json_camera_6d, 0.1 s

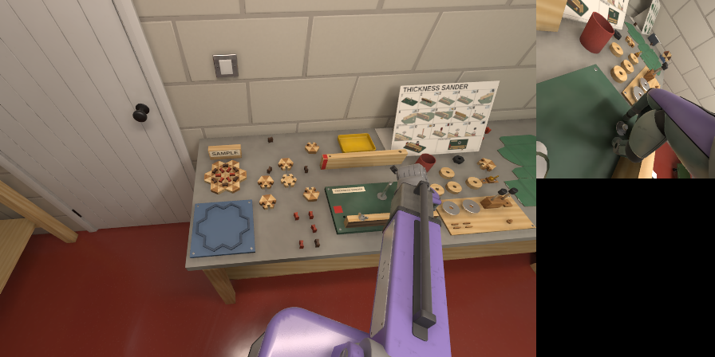R 548 107 917, 4 72 70, 97 -18 13, 17, tips 15 22 122, 15 73 123, 6 36 87, -9 32 79, -18 32 71. Base. Camera 831, 0 -60 -80
{"arm": {"position": [0.548, 0.107, 0.917], "rotation": [-0.221, -0.673, 0.706, 0.975, -0.179, 0.134], "gripper": 0.017, "thumb": [0.015, 0.022, 0.122], "index": [0.015, 0.073, 0.123], "middle": [0.006, 0.036, 0.087], "ring": [-0.009, 0.032, 0.079], "little": [-0.018, 0.032, 0.071]}, "base": [0.000, 0.000, 0.000]}

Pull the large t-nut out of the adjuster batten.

{"arm": {"position": [0.548, 0.107, 0.917], "rotation": [-0.221, -0.673, 0.706, 0.975, -0.179, 0.135], "gripper": 0.016, "thumb": [0.015, 0.022, 0.122], "index": [0.015, 0.070, 0.123], "middle": [0.006, 0.036, 0.087], "ring": [-0.009, 0.032, 0.079], "little": [-0.018, 0.032, 0.071]}, "base": [0.000, 0.000, 0.000]}
